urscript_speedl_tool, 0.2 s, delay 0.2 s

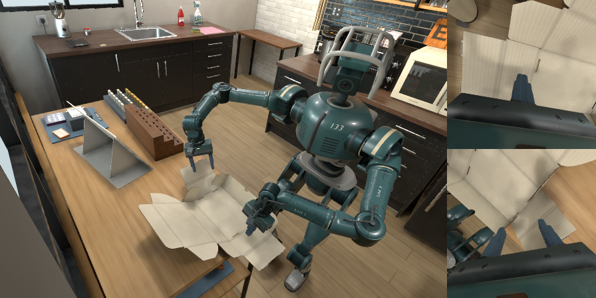R -34 734 846, 23 96 -13, -97 23 -7, 68. L 158 834 605, -20 98 -3, -64 -11 76, 0. Base. Camera 875, 4 60 80, 100 -7 0

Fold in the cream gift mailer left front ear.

speedl(in_tool([0.140, -0.038, 0.129, -0.26, -0.30, -1.15]), a=5) # right
rq_move(22) # right
speedl(in_tool([-0.136, -0.131, -0.052, -0.13, 0.58, -0.04]), a=5) # left
rq_move(254) # left
set_base([0.000, 0.000, 0.00])
